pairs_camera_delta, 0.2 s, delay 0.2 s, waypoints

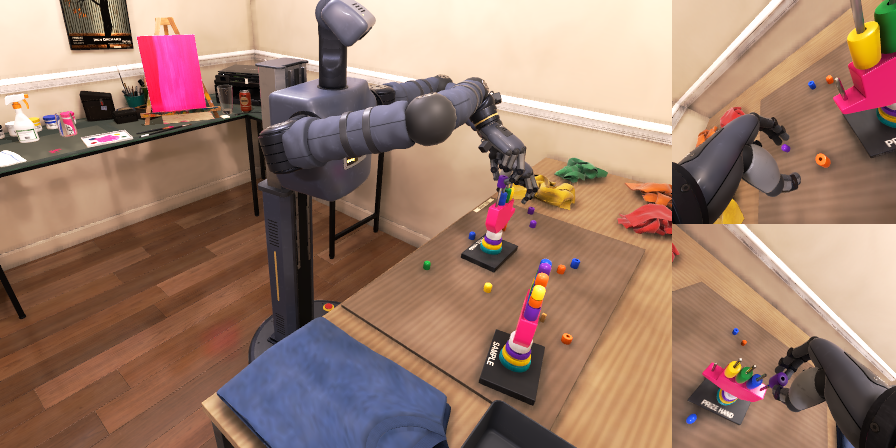R 420 -117 1033, 2 89 46, 73 31 -61, 14, tips 15 31 124, 24 61 125, 6 60 125, -10 43 56, -22 42 51. L 541 -85 1259, 3 87 49, -83 -25 49, 52, tips 15 -13 124, 24 -80 125, 7 -80 125, -10 -40 66, -21 -39 59. Base. Camera 1458, 1 -86 -51

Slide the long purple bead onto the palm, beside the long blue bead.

R: position x=+0 y=+21 z=+13 rotation rx=+0.9 ry=+0.3 rz=-0.4 grip=-14 thumb thumb_x=+0 thumb_y=+14 thumb_z=-4 index index_x=-1 index_y=-8 index_z=-3 middle middle_x=+0 middle_y=-7 middle_z=-4 ring ring_x=+0 ring_y=+0 ring_z=+0 little little_x=+0 little_y=+0 little_z=+0 | L: position x=+0 y=+0 z=+0 grip=+1 thumb thumb_x=-1 thumb_y=+0 thumb_z=+0 index index_x=+0 index_y=+0 index_z=+0 middle middle_x=+0 middle_y=+1 middle_z=+0 ring ring_x=+0 ring_y=+0 ring_z=-1 little little_x=-1 little_y=+0 little_z=+0
